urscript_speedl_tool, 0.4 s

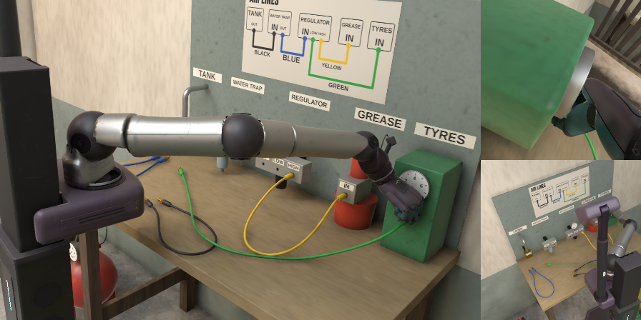R 464 568 1100, 20 95 25, 77 1 -64, 3, tips 15 34 124, 18 59 126, 6 45 62, -10 43 56, -22 42 51. Base. Camera 684, 2 36 93, 100 -6 0

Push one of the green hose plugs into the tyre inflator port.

speedl(in_tool([0.000, 0.000, 0.000, 0.00, 0.00, 0.00]), a=5)
rq_move(222)
set_thumb([-0.003, -0.062, 0.012])
set_index([-0.008, 0.060, 0.014])
set_middle([0.000, -0.001, 0.005])
set_ring([0.001, -0.001, 0.005])
set_little([-0.001, -0.002, 0.004])
set_base([0.000, 0.000, 0.000])
